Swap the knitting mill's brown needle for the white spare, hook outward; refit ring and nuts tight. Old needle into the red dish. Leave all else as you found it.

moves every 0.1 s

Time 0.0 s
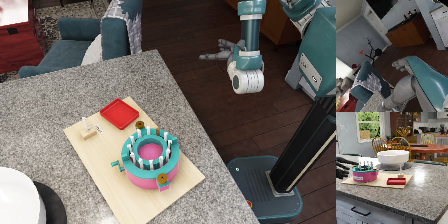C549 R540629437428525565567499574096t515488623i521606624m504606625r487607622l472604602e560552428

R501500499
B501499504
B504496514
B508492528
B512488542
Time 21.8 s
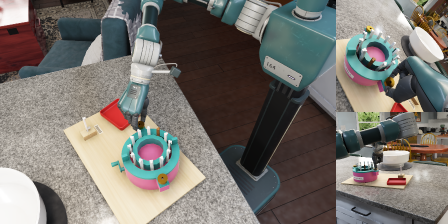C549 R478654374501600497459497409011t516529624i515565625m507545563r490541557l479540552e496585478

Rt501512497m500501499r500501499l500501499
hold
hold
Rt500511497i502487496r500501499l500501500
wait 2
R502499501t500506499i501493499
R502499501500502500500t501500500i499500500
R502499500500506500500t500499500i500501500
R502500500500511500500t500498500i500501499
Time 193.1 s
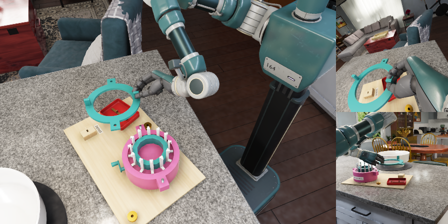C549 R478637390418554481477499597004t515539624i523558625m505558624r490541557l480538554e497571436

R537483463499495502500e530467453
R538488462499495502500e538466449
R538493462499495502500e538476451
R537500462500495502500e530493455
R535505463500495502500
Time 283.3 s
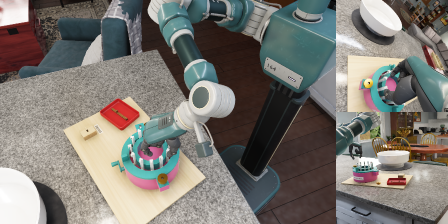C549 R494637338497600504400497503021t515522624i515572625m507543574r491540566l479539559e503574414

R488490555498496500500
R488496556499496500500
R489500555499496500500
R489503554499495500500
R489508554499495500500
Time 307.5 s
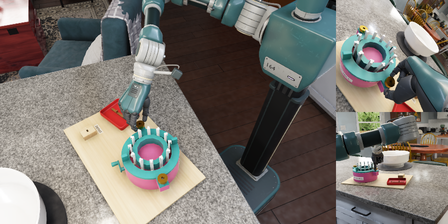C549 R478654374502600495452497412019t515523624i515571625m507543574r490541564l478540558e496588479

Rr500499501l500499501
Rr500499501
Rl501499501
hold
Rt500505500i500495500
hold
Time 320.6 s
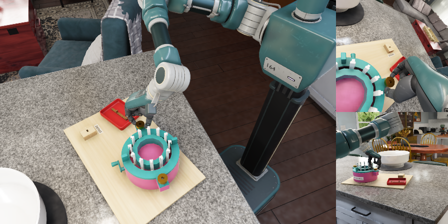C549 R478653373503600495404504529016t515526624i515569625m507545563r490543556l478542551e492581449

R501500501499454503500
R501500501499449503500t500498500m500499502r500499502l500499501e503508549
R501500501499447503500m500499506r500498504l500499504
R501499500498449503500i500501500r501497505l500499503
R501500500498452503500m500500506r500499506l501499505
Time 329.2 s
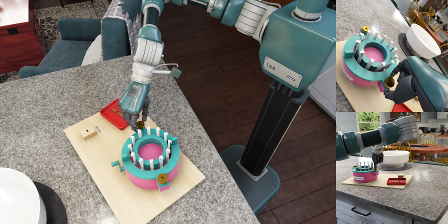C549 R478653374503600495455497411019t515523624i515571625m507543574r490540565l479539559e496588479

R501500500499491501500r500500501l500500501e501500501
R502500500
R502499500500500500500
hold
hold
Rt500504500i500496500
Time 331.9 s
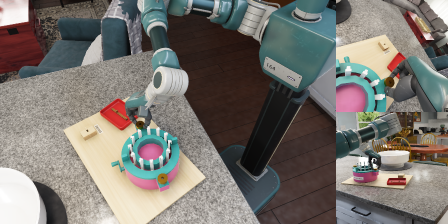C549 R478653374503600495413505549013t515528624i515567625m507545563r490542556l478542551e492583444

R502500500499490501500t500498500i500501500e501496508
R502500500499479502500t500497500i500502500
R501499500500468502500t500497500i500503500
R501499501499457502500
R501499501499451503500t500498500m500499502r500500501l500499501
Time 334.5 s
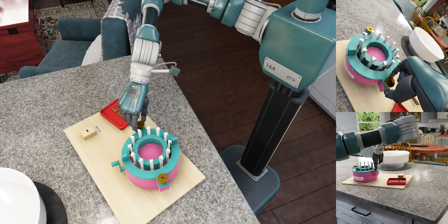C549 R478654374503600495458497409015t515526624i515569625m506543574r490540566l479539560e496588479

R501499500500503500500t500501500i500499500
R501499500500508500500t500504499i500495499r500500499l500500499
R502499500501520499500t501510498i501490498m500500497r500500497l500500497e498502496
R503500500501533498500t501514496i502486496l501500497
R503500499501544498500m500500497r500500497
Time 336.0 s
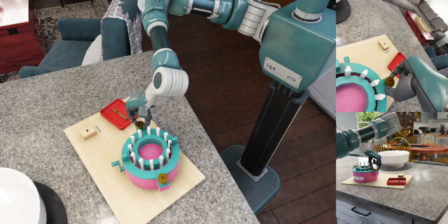C549 R478654374502600495414505550011t515529624i516565625m506544563r490541557l479541552e492582444

Rt502507498i500494499
Rt501506498i500496499r500501500
R502500500500501500500m500500502l500500501
R502499500500500500500t501503499i501498499m500500501
R502499500500499500500t500501500i500499500m500500499r500499500l501500500
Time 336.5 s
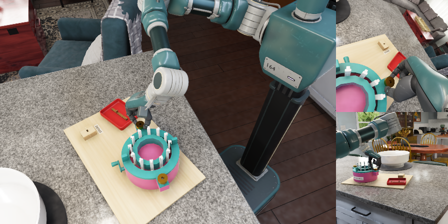C549 R478654374503600495414505550012t515529624i515566625m506545564r490543557l478542552e492582443

R502499500500496500500t500499500i500501500m500500499l500500499
R502500500500492501500t500498500
R501500500499485501500t500498500i500502500
R501500500499473501500t500497500i500502500
R501499500499462502500t500497500i500503500e500500534
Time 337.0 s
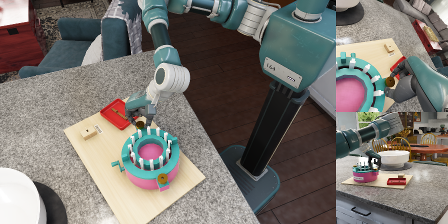C549 R478654373503600495404504529016t515526624i515569625m506545563r490542556l478542551e492582449

R501499501499454503500t500496500i500501500m500499505r500499504l501499504
R501499501499449503500m500499506l501499503
R501500501498447503500t500499500m500500506r500499507l501498505
R501499500498449503500m500500506l500500503e508510545
R501499500498452503500m500500505r500500504l500500503
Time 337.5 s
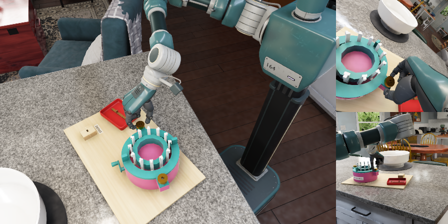C549 R478654374503600496416500445019t515523624i515570625m506544570r490540564l478540556e494586472

R501499498498456503500m500499503l500500502
R500499499498465502500m500500502
R500499499498474502500r500500501l500500501
R501499500499486501500
Rl501500501
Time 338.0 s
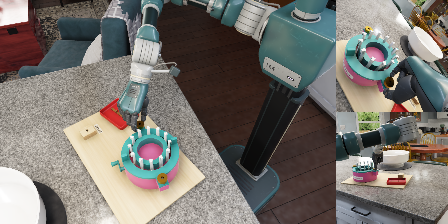C549 R477654374503600495458496409019t515523624i515570625m507544574r490540566l478540558e496589479

R502500500500499500500
hold
Rl500499501
Rt500502500i500498500
R502499500500501500500t500504500i500496500
R502499500500502500500t500504500
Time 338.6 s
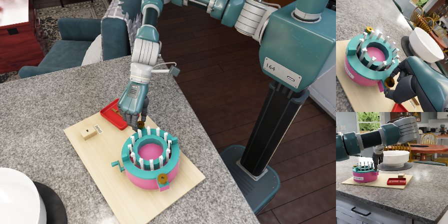C549 R478654374503600495458496409015t515526624i515568625m507544574r490540566l479539560e496589480

R502499500500504500500t500501500i500499500
R502500500501508500500t500505499i501495499m500500499r500500499l500500499
R502500500501520499500t501510498i502489498m500500497r500500497l501500497e498502496
R502500500501533498500t501513497i502486497
R502500500501543497500m500500497r500500497l501501497
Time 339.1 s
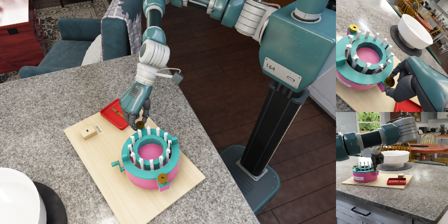C549 R478654374503600495430498429010t515530624i516566625m507544571r490540563l479539557e495589477

R502500500502549497500t501512497i501486496m500500497r500500497
R502500500502553497500m500500497r500500497l500500498
R502500500502554497500t501511497i501488496m500500497r500500497l500500498
R502499500501554497500t501510497i501489497m500500497r500500497l500500498
R502500500501553497500t501509498i501491498m500500497l500501498e499489449
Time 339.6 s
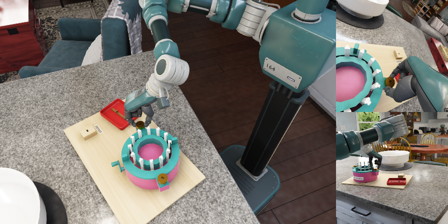C549 R478654374503600494401504514010t515529624i515565625m507544566r490540559l479540553e491585456

R503499500502544498500m500500497r500501498l500501498
R503499500502531499500
R502500500501516499500t501508498i501492498m500501498r500501499l500501499
R502500500500506499500t501506498i501493498r499501499l500501499
Rt501505499i501495499m500501500r499502499
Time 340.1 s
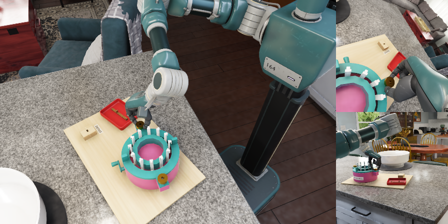C549 R478654374502600495414505551011t515529624i515565625m507545563r490541557l478541551e492583444

Rm500500501r500501500l501500500
Rl500500501
R502499500500498500500t500502499i500498499
R502500500500497500500t500499500i499500500m500500499r500499500l499500500
R502500500500494500500t500498500i500501500l500500499
R502499500499490501500t500498500i500501500
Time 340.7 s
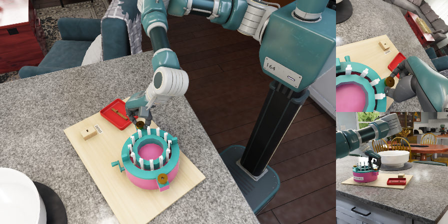C549 R478654374503600495412505547013t515528624i515567625m507545563r490541557l478541552e492583444

R501499500499479501500t500497500i501502500
R501500500499468502500i500502500
R501500501499457503500t500498500e501501540
R501499501499451503500
R501499501498448503500t500498500m500500502r500500501l500500501
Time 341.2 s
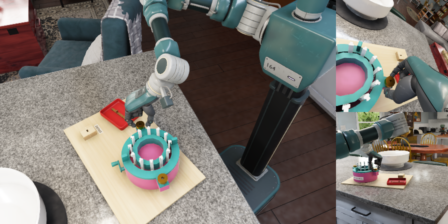C549 R478654374503600496401502488018t515524624i515570625m507545563r490541557l478541551e492584460

R501499500498448503500m500499506r500498503
R500500500498450503500m500498507r500499506l501498505
R501500499498453503500i500501500m499499507r500500504l501499503e508505529
R501499499498460503500r500500502
R500498499498469502500r500500502l500500502
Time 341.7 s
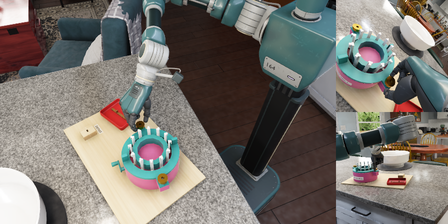C549 R478654374502600495443498418019t515523624i515571625m506543572r490540562l478540555e495587478

R500499500499481501500m500501502
R501500500499491501500r500500502
Rr500500502l500500502
R502499500500500500500m500500501
hold
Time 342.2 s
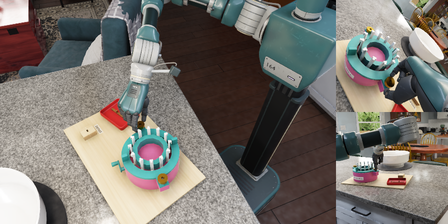C549 R478654374502600495459496409019t515523624i515571625m506544574r490540565l478540558e496589480

Rl501499501
Rt500504500i500496500l501499501
hold
R501500500500502500500t500504500i500496500
R501500500500505500500t500499500i499500500e500497497
R502500500501514499500t500508498i500491498m500500499r500501499l500500499e499500497
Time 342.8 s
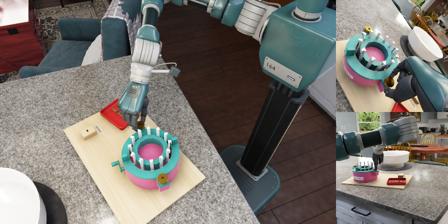C549 R477654374503600495456496410014t515527624i515568625m506543574r490540566l479539559e496588479

R503499500501527498500t502521494i503479493m500500497r500500498l500500498
R503500500501539497500t503531488i505468487m500500497r500500497l500500497
R502499500501547498500t504530487i506468485m500500497r500500497
R502499499502551497500t504530487i504468485m500500497r500500497l501501497
R503499499502553497500t505529488i503469486m500500497r500500497
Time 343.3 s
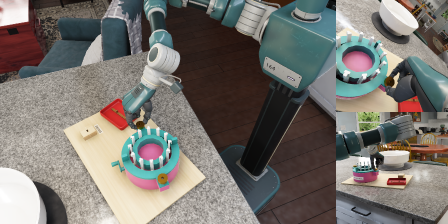C549 R478654374503600495409501458009t514531623i516565625m506543570r491540562l479539556e493586469

R502499499502554497500t505527490i504472489m500500497r500500497l501501498
R502499499502555497500t506524491i502475490m500500497r500500497l500500498
R502499499502549497500t506521493i502479493m500500497l500500498e501490452
R502499500501537498500t504516495i503485495m500500497r499501498l500500498
R502499500501524499500t503512497i502488497m500501498l500501499
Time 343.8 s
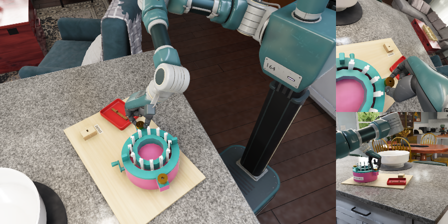C549 R478654374502600495409504542010t515529624i515565625m506543565r490540558l479540552e492582446

Rt503510497i501491497m500501498l500501499
R502499499500503499500i501491498m500501499r500501499
Rt502513496i501489497l500501499
Rt502517494i502484495r500502499
Rt503519494i503481494
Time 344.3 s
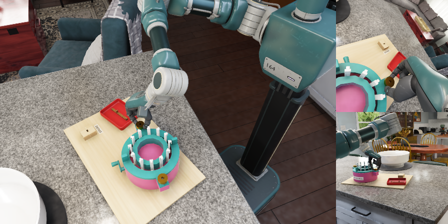C549 R478654374503600495414505550011t516529624i515565625m506545563r490542556l478542551e492582443

Rt502520494i503480494
Rt503520493
hold
R501499499t502517495i503483495
Rt502515496i502485496
Rt502513496i502487496
Rt502510497i502490497
R502499499500499500500t501504499i501496499
R502499499500498500500t500499500i500501500
R502499499500494500500i500501500
R502499500499490501500t500498500i500501500
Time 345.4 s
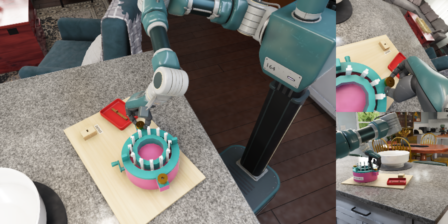C549 R478654373503600495412505547013t515528624i515568625m506545563r490543556l478542551e492582444

R502499501499479501500t500498500i500501500
R501499501499467502500t500496500i500503500
R501500501499457503500i500503500
R501500500499451503500t500497500i500502500m500500501r500500501l500500501e502505546
R501499500499448503500i501500500m500499505r500500503l500498504
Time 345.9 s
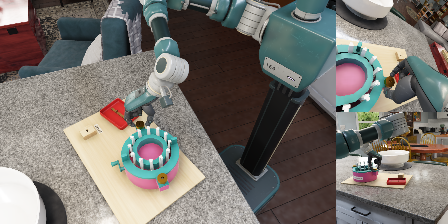C549 R478654374503600495401502488019t515524624i515571625m506545563r490543556l478542551e492583460

R501499500498448503500i500499500m500498507r500499504l500499503
R501500500498450503500m500499507r500498506l501498505
R501500500498453503500m500500506r500498505l500500503e508506530
R501500500498460503500m500501503r500501503l500500503
R500498499498470502500m500500502r500500502l500500502
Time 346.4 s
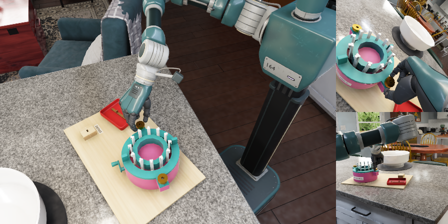C549 R478654374502600495443498418019t515523624i515571625m506543573r490541564l478540557e495587478

R500499499499481501500m500500501r500500502
R501499499499491500500m500500501
R502500500500497500500r500499501l501500501
hold
hold
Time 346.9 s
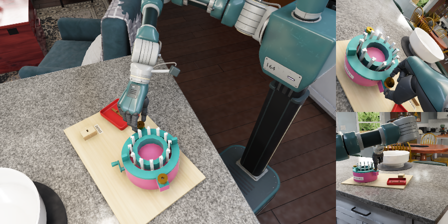C549 R478654374503600495459496409019t515523624i515571625m506543574r490540566l479540559e496588479

R502500500500501500500t500504500i500495500l500499501
R502500500500502500500e501496501
R502500500500504500500t500504500i500495500
R501499500500508500500t500499500i500499500
R502500500501520499500t500508498i501490497m500500499r500500499l500500499e497509497
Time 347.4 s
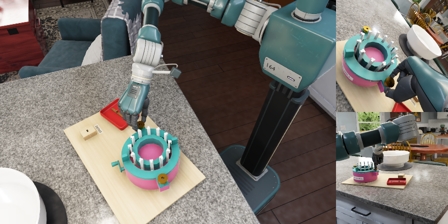C549 R478654374503600495451497413013t515527624i515567626m506543574r490540566l479539560e496587479

R502499500501533498500t502521494i504478492m500500497r500500497l501500497e494514491
R502499500501538498500t503530488i505469486
R502499500501535498500i505469486m500500497r500500497l501501497
R502499500501525499500t505529488m500500497r500500497
R502498500500513500500i503469486m500500497r500500497l501500498
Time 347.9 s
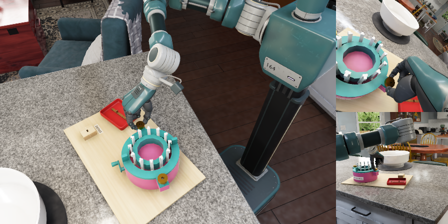C549 R478654374503600495413500451009t513530623i517564625m507543569r490540561l479540556e493589472

Rt506526490i503472488m500500497r500500497l500500498
R501499501500500500500t506523492i503475491m500500497l500500498
Rt505519494i503479493m500500497r500501497l500500498
R502499500t503516495i502482494m500500497l500501498
R502499500500504500500t501511497i502487496m500501498
